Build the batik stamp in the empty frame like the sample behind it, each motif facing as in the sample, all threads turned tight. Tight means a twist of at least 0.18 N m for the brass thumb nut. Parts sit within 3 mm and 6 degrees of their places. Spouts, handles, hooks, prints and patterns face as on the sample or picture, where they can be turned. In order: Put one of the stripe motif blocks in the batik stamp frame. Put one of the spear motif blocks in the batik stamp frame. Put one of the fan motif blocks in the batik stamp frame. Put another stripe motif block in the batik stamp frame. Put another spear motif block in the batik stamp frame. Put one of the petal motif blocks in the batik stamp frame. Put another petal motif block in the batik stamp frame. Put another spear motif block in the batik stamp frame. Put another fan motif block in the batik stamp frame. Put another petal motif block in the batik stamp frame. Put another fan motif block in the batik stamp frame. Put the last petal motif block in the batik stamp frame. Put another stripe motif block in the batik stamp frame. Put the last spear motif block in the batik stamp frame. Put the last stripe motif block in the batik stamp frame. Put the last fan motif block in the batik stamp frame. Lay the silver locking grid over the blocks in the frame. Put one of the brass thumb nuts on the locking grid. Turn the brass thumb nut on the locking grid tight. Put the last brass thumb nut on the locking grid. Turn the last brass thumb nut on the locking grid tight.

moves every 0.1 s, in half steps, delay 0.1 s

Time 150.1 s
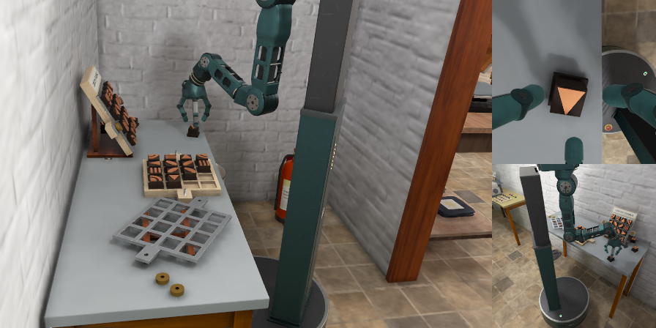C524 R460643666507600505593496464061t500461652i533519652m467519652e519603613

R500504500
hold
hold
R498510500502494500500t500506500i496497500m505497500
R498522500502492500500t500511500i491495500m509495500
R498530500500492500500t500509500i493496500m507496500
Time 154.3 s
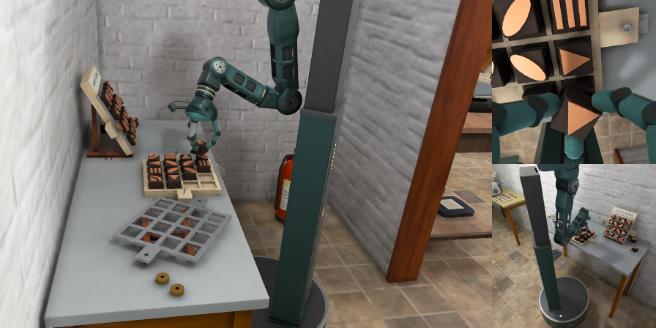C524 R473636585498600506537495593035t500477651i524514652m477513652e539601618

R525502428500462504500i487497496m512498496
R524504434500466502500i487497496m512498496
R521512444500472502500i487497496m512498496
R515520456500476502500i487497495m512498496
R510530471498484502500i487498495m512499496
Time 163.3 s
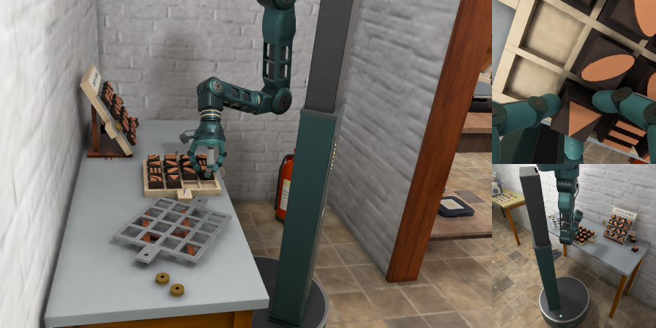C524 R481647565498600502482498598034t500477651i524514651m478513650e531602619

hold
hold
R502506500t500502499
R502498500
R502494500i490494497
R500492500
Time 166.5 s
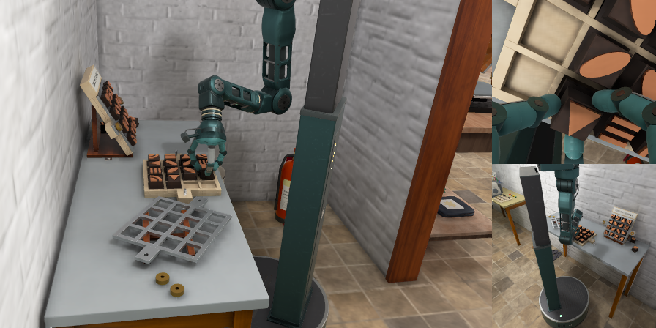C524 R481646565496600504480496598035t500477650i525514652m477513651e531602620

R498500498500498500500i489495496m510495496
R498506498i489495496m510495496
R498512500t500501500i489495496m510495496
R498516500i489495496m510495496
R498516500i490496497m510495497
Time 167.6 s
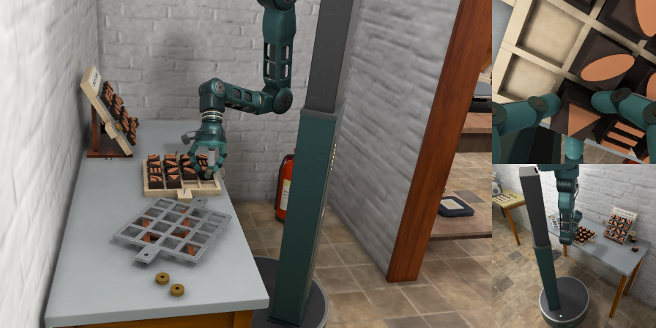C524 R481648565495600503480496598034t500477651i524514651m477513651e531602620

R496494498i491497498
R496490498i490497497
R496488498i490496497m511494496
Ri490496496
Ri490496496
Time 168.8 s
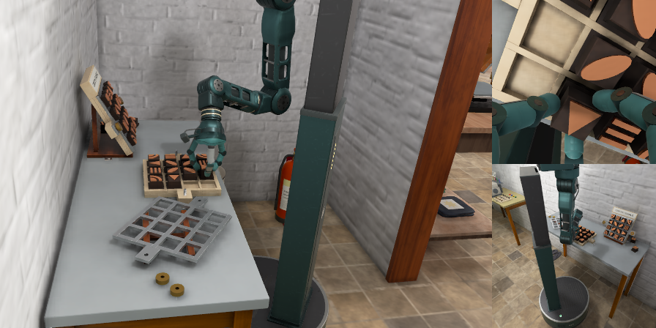C524 R481646565496600503480496598036t500476651i525514652m477513651e530602619

R502508502500504500500i496498498m503499499
R500508500500508500500i496498499
R500508500500514500500i497498499m502499499
R502506502500518498500m502499500
R502508502500520498500t500499501
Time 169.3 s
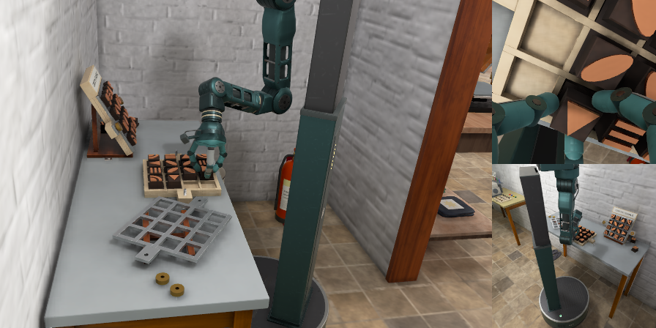C524 R481647565496600503485496599037t500475651i524514651m476514651e531602620

R502508502500520498500
R503510504500518498500t500499500
R505510505500516498500i498499500
R505510505500512498500
R505510507500510498500
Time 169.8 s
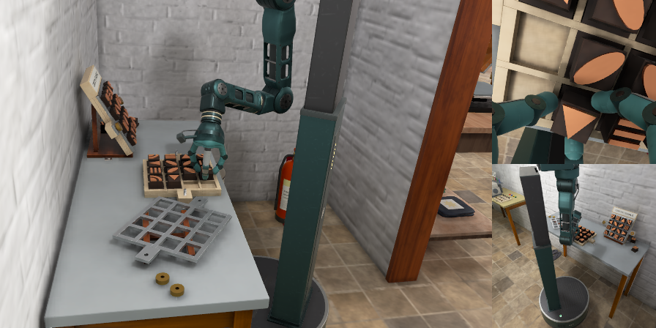C524 R480648564496600503500497600038t500474651i524514651m475514652e532602622

hold
hold
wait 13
R507506505t500499500i499499500m503499499
R507504505t500495501i503502501m498501500
Rt500489501i508504501m493504500
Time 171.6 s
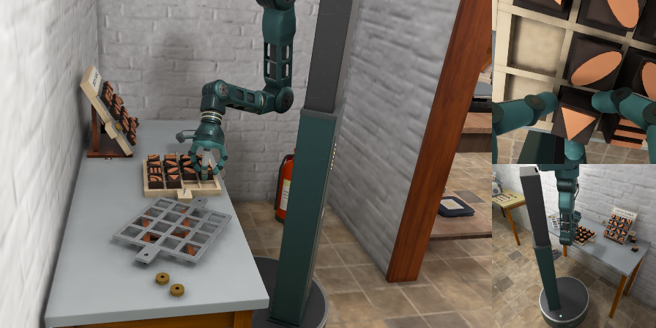C524 R480648564496600503503497600039t500474651i524514651m475514652e533602622

R507502507t500488501i509505501m492505500
R505498505i508505501
R502492502i506504501
R500486500
R500480498
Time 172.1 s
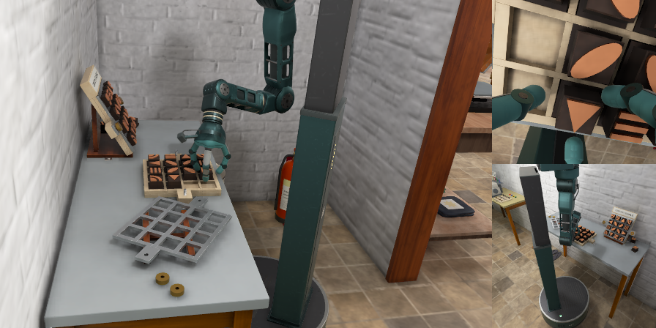C524 R481648565497600504504496600060t500461652i534519652m467519652e533601622

R500478498i499500500
R500482500
R500490500
R500496500
hold
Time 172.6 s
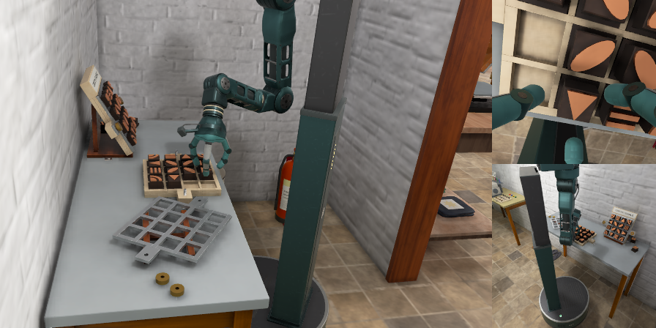C524 R481643565497600504504496600062t500461652i535520653m467519652e532602622

hold
R500492500
R498480498
R491462491
R484448482
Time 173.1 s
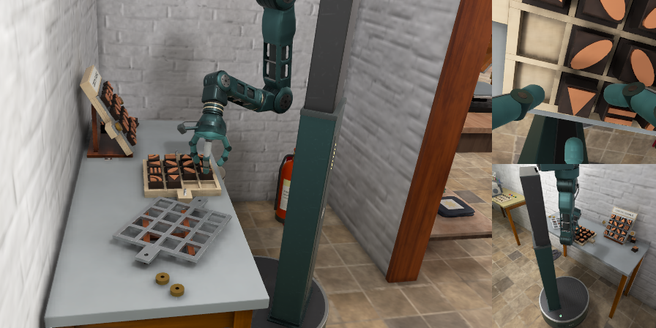C524 R481641564497600504504496600062t500461652i535520653m467519652e532602621

R475432471498500498500
R468422462496500498500
R465424457496500498500
R467432460
R472446466498500498500
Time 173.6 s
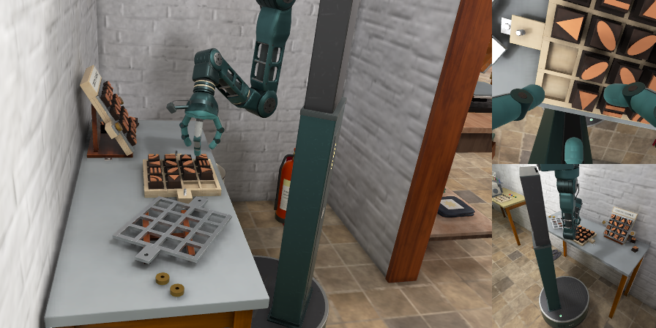C524 R474623556498600501504499600062t500461652i535520653m467519652e518603610

R479458475498500498500
R486472484498500498500
R491482491
R495492495
hold
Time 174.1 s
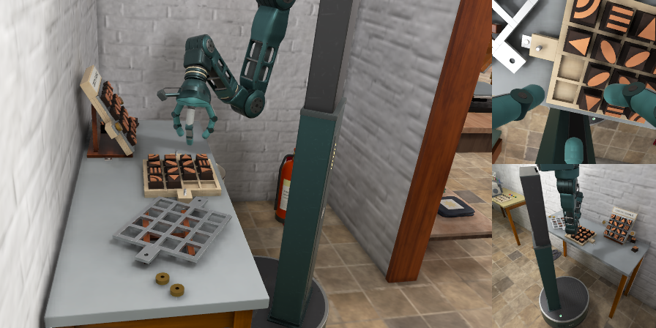C524 R470614551500600500504500600062t500461652i535520653m467519652e508601601

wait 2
B500500498
B499500492
B499500481
B498500470
B498500460
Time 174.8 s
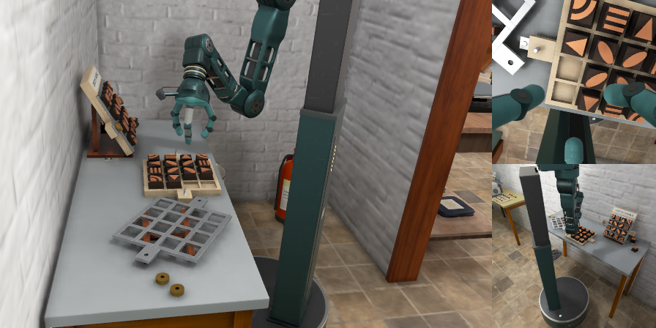C524 R469614552500600500506500600062t500461652i535520653m467519652e507601601

R500500502 B497500452
B496500444
B495500437
B495500430
B495500424
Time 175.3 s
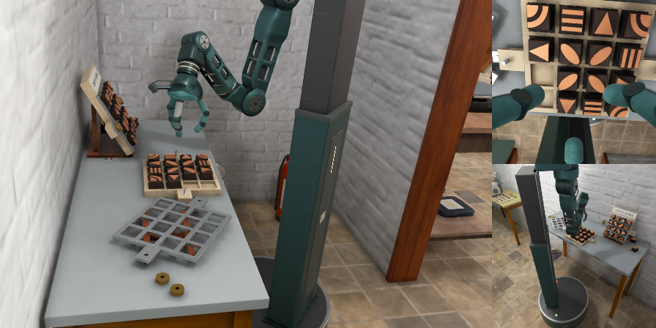C524 R462614565500600500524500597062t500461652i535520653m467519652e509601606

R500500502 B495500420
B494500417
B494500414
B494500413
B494500414
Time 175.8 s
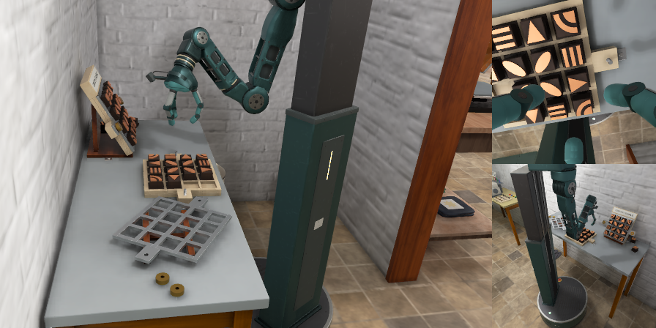C524 R456614588500600500550500587062t500461652i535520653m467519652e512601614

B494500416
B494500418
B495500422
B495500428
B495500435
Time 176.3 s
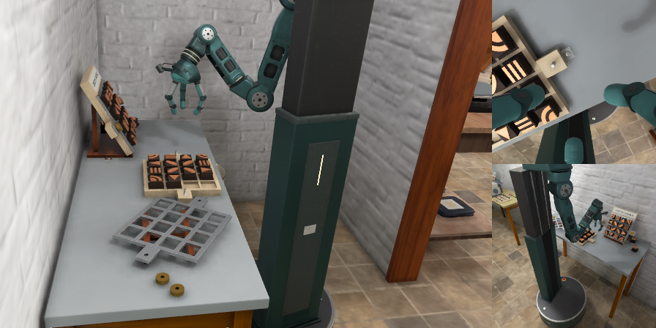C524 R457614612500600500573500568062t500461652i535520653m467519652e519601620

B496500442
B497500450
B497500459
B497500469
R498500499 B498500479
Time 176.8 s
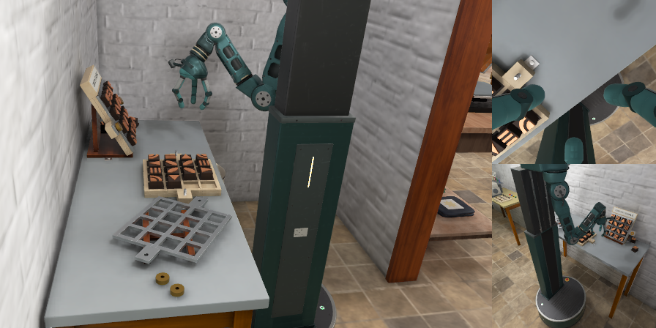C524 R462614627500600500585500552062t500461652i535520653m467519652e524601623

B499500489
R498498499 B504500497
B514500501
R499500502 B529500502
B543500502
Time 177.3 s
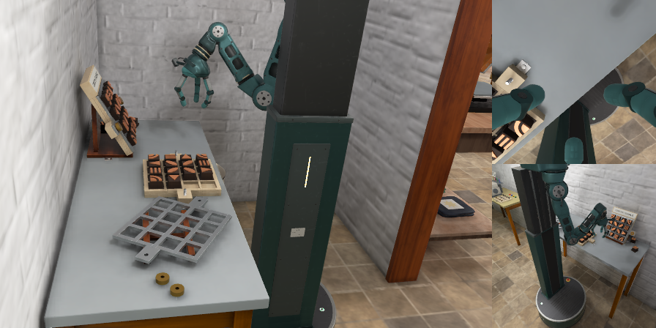C524 R462614631500600501587500549062t500461652i535520653m467519652e524601626

B554500503
B561500502
B565500502
B564500501
B560500501
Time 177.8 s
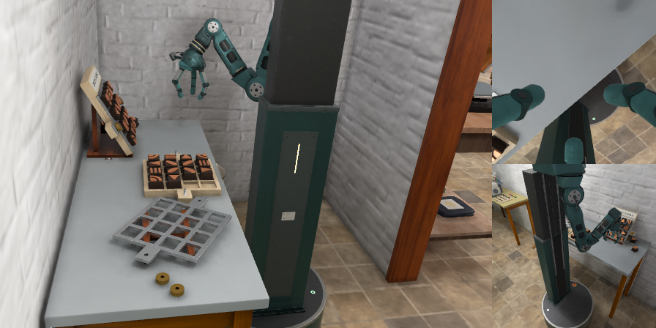C524 R456614659500600500587500549062t500461652i535520653m467519652e518601652

B551500501
B541500501
B527500500
B513500500
B503500506
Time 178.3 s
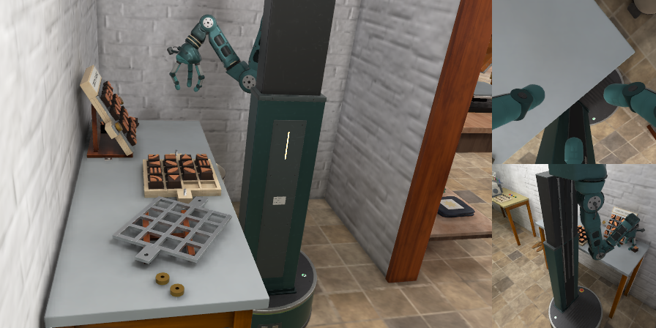C524 R450614683500600500587500549062t500461652i535520653m467519652e512601676

B500500517
B501501531
B502501545
R497502503 B503501558
B504501567
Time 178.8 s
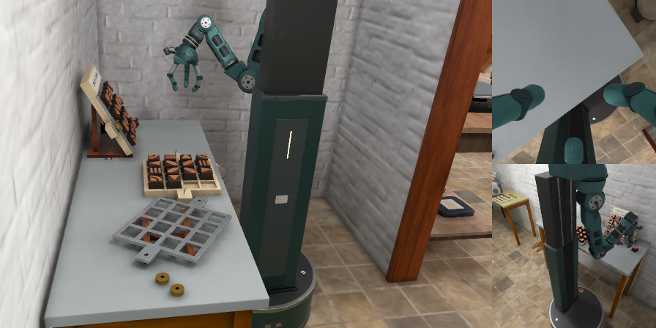C524 R448614676500600500583500556062t500461652i535520653m467519652e510601675

B505501574
R502498496500498500500 B505501577
B505501579
B505501576
B504501572
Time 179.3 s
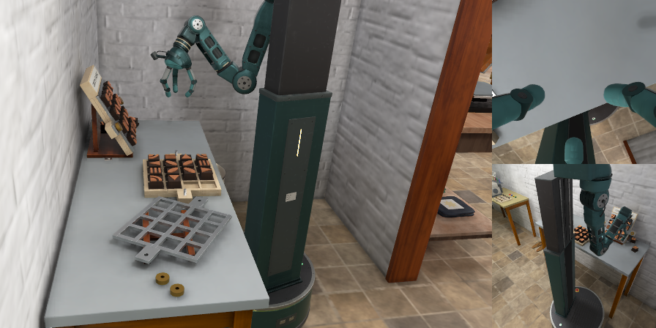C524 R443614655500600500565500576062t500461652i535520653m467519652e503601670

B504501563
R500500500 B503501554
B502501541
B501500528
R501500502500502500500 B501500513
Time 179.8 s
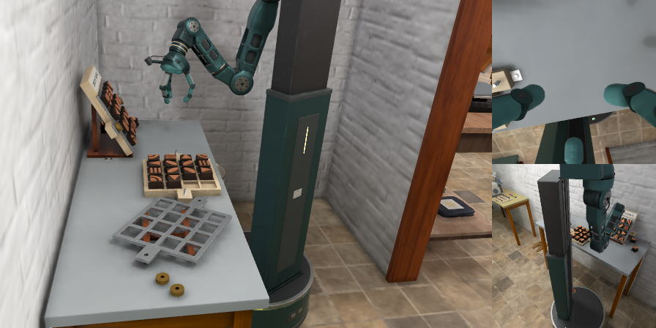C524 R444614637500600500547500588062t500461652i535520653m467519652e499601665

hold
hold
hold
R500500500
hold
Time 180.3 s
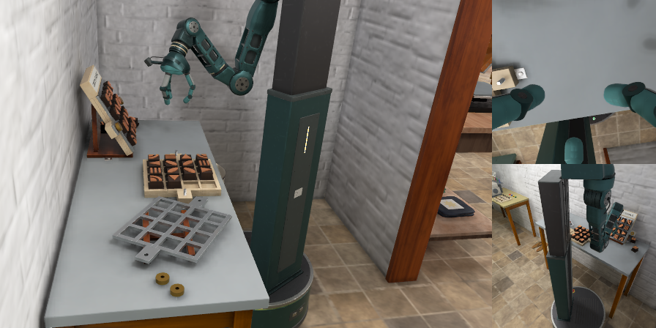C524 R444614635500600500546500589062t500461652i535520653m467519652e499601665

hold
R500502500
R500512500e500512500
R500528500e500528500
R500544500e503542501
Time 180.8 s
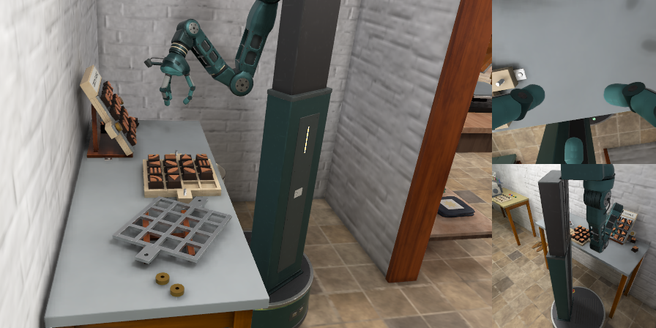C524 R444616635500600500546500589062t500461652i535520653m467519652e499602665

R500554500e507546502
R500552500e507546502
R500544500e503544501
R500542500e500542500
R500542500e500542500
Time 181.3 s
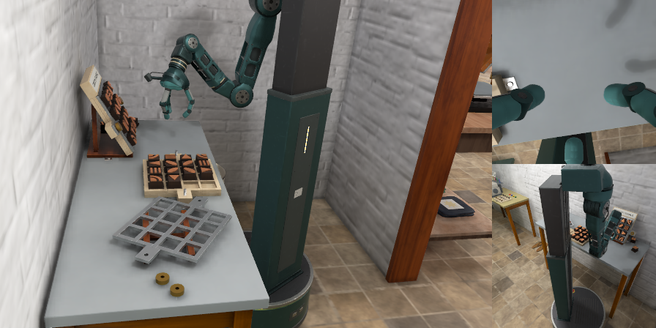C524 R444629635500600500546500589062t500461652i535520653m467519652e500613665

R500542500e500542500
R500540500e498542501
R500530500e493542498
R500516500e491528497
R500504500
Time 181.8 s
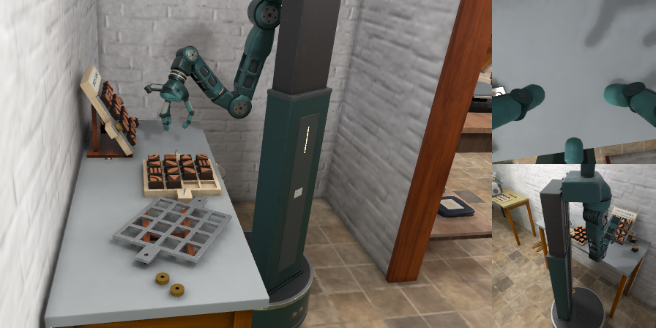C524 R444638635500600500546500589062t500461652i535520653m467519652e500623665

hold
hold
hold
R492498509498500507500
R483496518494500515500
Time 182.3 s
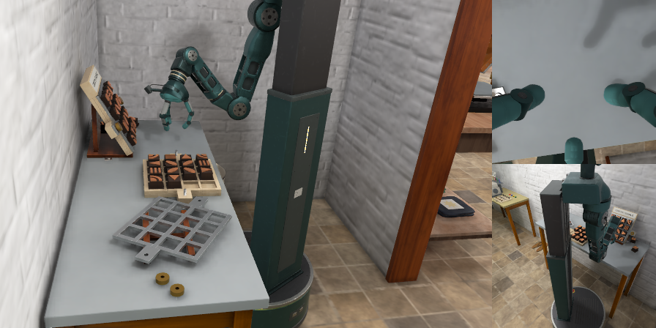C524 R444638635500600500546500589062t500461652i535520653m467519652e499625665

R473494528488500523500
R465492535487500530500
R460490538486500534500
R460490538486500534500
R462490538486500534500
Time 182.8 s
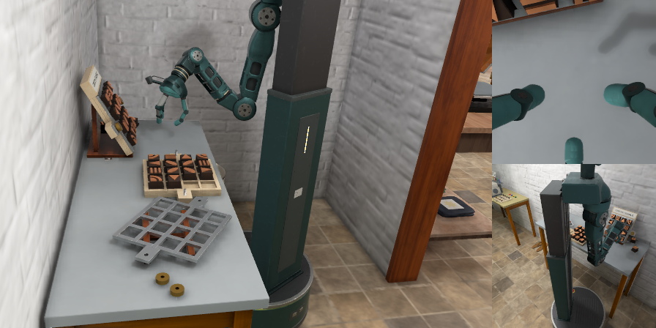C524 R435636643477597490543520588062t500461652i535520653m467519652e506626668

R460490538484500535500
R460490538484500535500
R460492538486500534500
R460492538486500534500
R460492538486500534500
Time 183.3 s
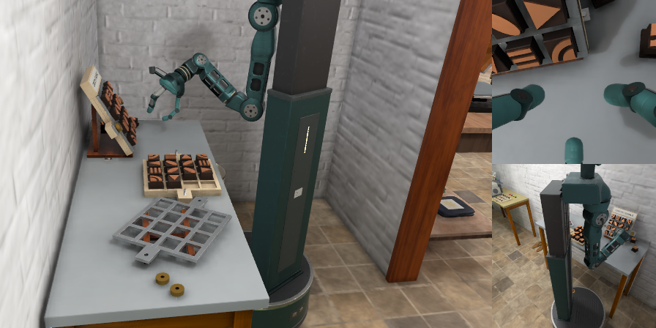C524 R424633653449583477534543584062t500461652i535520653m467519652e514627670

R458492539486500534500
R458492539486500534500
R458492539486502534500
R460492538486502534500
R459492536486500534500
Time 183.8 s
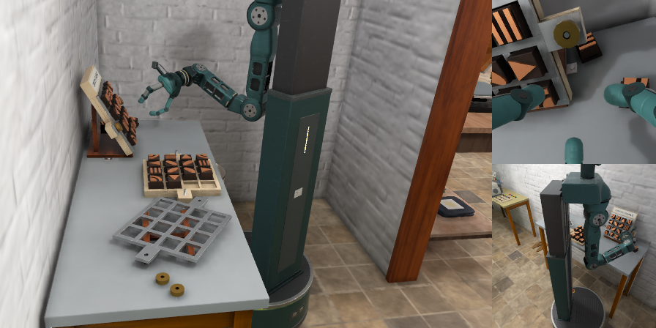C524 R413630662427561468518562576062t500461652i535520653m467519652e516627670

R459492536486500534500
R466492530488500527500
R476496523497498522500
R487496513532484527500
R495500504570468534500
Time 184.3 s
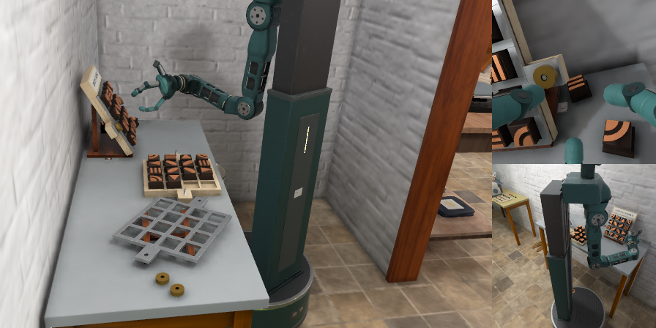C524 R404628670415538463500570572062t500461652i535520653m467519652e511627672

R498498501591460540500
R500500500593458541500
R500500500593458541500
R500500500593460539500
R500498500593460539500
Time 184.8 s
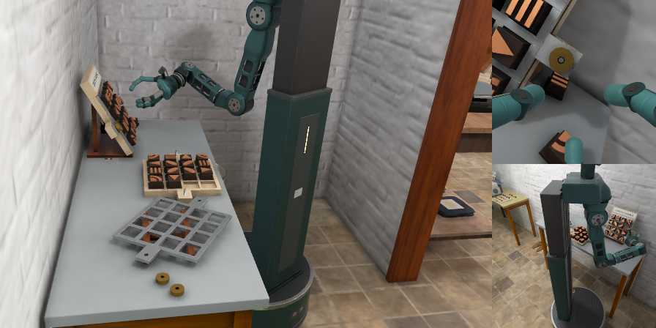C524 R404628670415537463457492590062t500461652i535520653m467519652e502625678

R500498500593460539500
R499500498593458541500
R499500498593458541500
R500500500593460539500
R500500500593460539500
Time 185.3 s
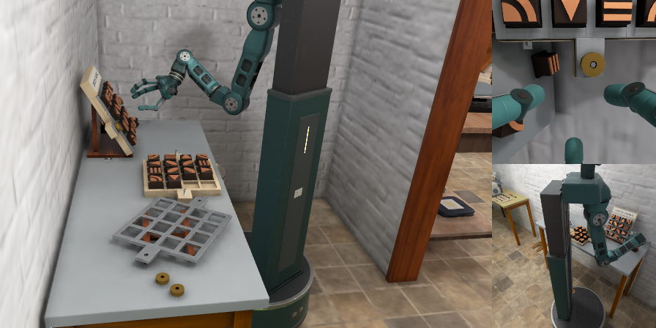C524 R404628670415537462451419532062t500461652i535520653m467519652e498624677

R500500500593460541500
R500500500593460541500
R501500502593460541500
R503500501595460540500
R503502501593460541500
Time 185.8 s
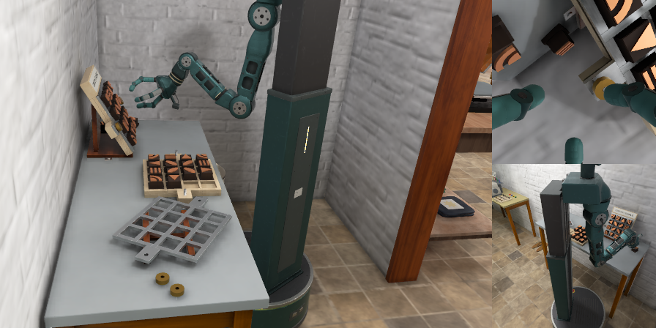C524 R404627670415537462487417446062t500461652i535520653m467519652e504626672

R502502499593460541500
R500502500593460541500
R500500500593460541500
R500500500591460542500
R498500501585462540500
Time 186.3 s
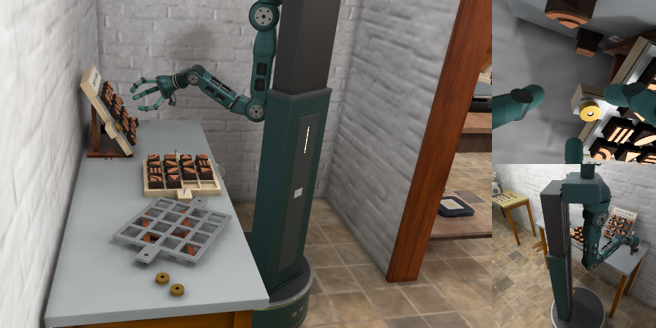C524 R404628670416539462535487407062t500461652i535520653m467519652e519627669

R490500508556470522500
R476498516522482503500
R459498524504484486500
R446502528501482479500
R440502528500478475500
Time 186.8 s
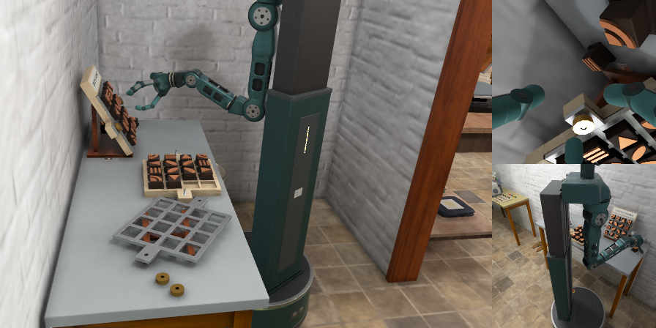C524 R398628673422545457556519419062t500461652i535520653m467519652e517627670

R439504524502478474500
R439504520502478474500
R439506514502478474500
R439510505502478474500
R439514495503480476500
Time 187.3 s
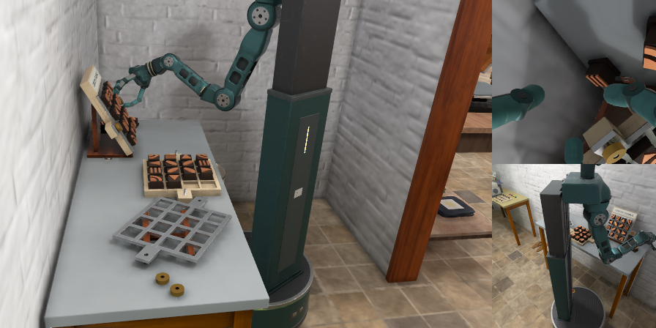C524 R383630678444561444573505432062t500461652i535520653m467519652e489622678

R447518479503480476500
R455522466502480474500
R467524456502478474500
R479526450503480476500
R490524449501482479500
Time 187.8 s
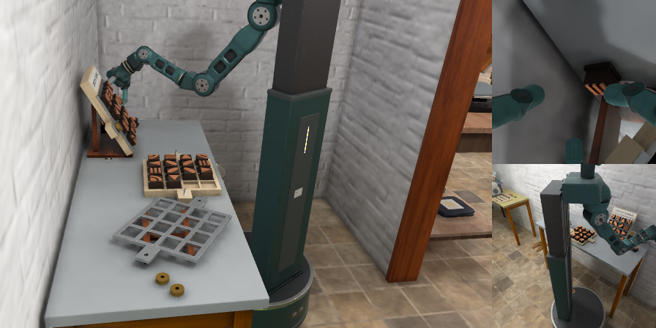C524 R372636670471571436584488448062t500461652i535520653m467519652e468610682

R495520453502482480500
R499516458501484483500
R501514466501486485500
R503514472502490487500
R505510475501492489500
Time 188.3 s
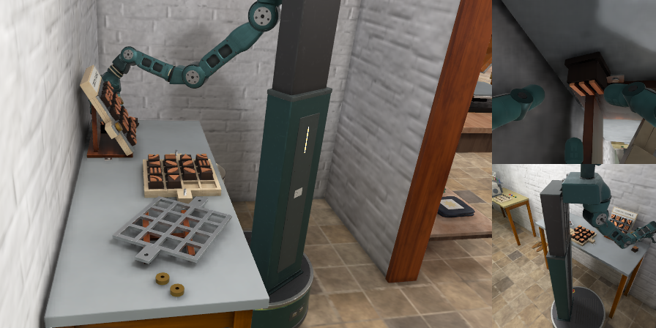C524 R372641659492575435588475460062t500461652i535520653m467519652e458602680

R504508480501494491500
R502504487500494494500
R500502494
hold
hold
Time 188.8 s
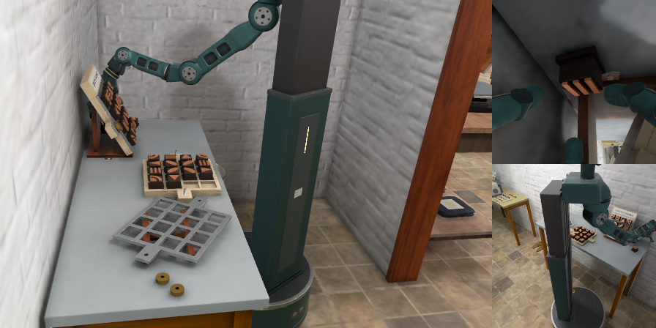C524 R373642655499576435588470464062t500461652i535520653m467519652e454599678

hold
R506500500
R510502497
R509510495
R504518492
R501524489
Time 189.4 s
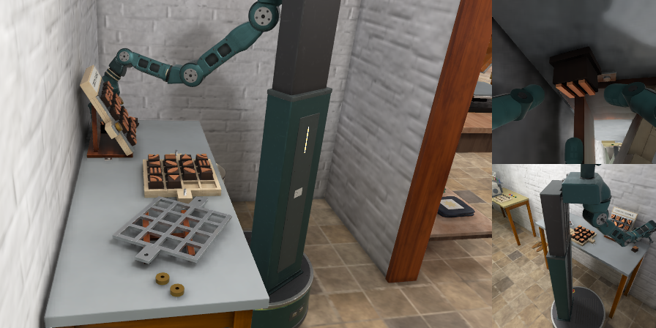C524 R374644655499576435588470464062t500461652i535520653m467519652e455601678

R503526489
R503520491
R503514495
hold
R500502500
